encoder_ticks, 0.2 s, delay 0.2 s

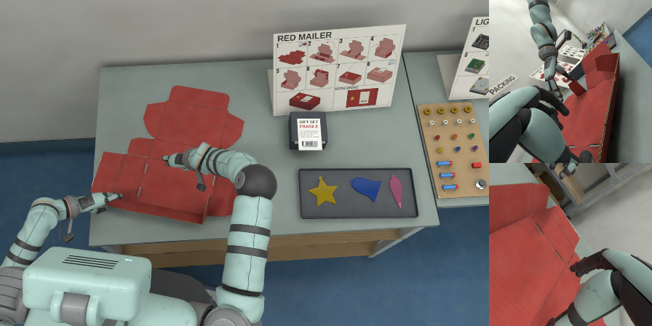R joints 108 24 -129 83 15 9 71, 509 34 96, 20 -1 -98, 2 100 0, 81, tips 13 -11 103, 17 88 105, 4 90 106. L joints -12 33 1 129 87 -64 -24, 348 207 99, 26 -32 -91, -58 70 -41, 36, tips 13 -6 96, 13 -73 97, 5 -37 63. Torso joints 254. Base. Camera 66 -250 1395, 35 7 -93, 20 -98 1
3275,2316,578,2988,2219,2153,2858,81,13,-11,103,17,88,105,4,90,106,1908,2421,2054,3511,3038,1323,1774,36,13,-6,96,13,-73,97,5,-37,63,254,0,0,2048

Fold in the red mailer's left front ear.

3134,2222,599,2830,2201,2145,2824,81,13,-10,103,17,89,105,4,89,105,1894,2357,2027,3390,3053,1369,1593,22,13,-18,91,13,-61,92,5,-37,61,254,0,0,2048
